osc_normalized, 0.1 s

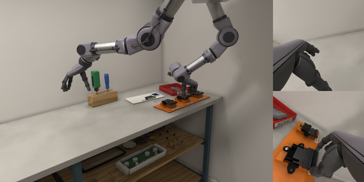R 54 -356 859, -5 -10 -99, -77 -64 10, 31, tips 15 13 125, 23 73 126, 5 45 63, -12 43 56, -28 40 51. L 623 6 996, 0 0 -100, -100 0 0, 96, tips 15 12 123, 26 -105 124, 5 -106 125, -16 -106 122, -40 -102 103. Base. Camera 114 1005 1298, 19 -94 -29, -98 -19 -3

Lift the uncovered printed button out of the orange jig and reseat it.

[0.004, 0.006, -0.007, -0.009, 0.011, 0.000, 0.68, 0.000, 0.000, 0.000, 0.000, 0.000, 0.000, 0.000, 0.000, 0.000, 0.000, 0.000, 0.000, 0.000, 0.000, 0.000, 0.000, 0.000, 0.000, 0.000, 0.000, 0.000, -1.00, 0.000, 0.000, 0.000, 0.000, 0.000, 0.000, 0.000, 0.000, 0.000, 0.000, 0.000, 0.000, 0.000, 0.000, 0.000, 0.000, 0.000, 0.000]
